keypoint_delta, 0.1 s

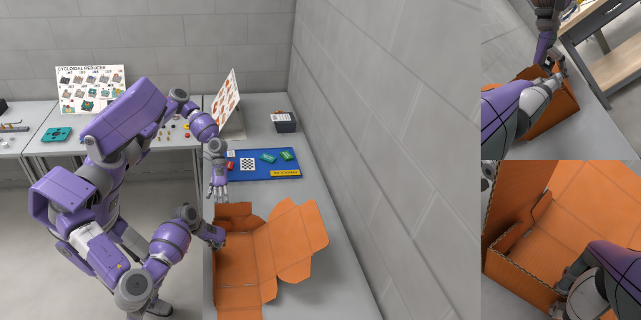R -92 1041 773, -4 100 0, 100 4 8, 0, tips 15 34 123, 22 46 124, 6 46 123, -10 43 56. L -92 1007 1005, 2 99 -17, -12 17 98, 30, tips 56 -104 74, 27 -144 97, 4 -154 102, -17 -144 98. Base. Camera 1093, 0 62 78, 100 0 0

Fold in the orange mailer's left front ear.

R500507500498499500498499500t505537480i496483491m498485489r500500500 L503496483498501504499499495t501500500i500500500m500498497r500500500 B500500500
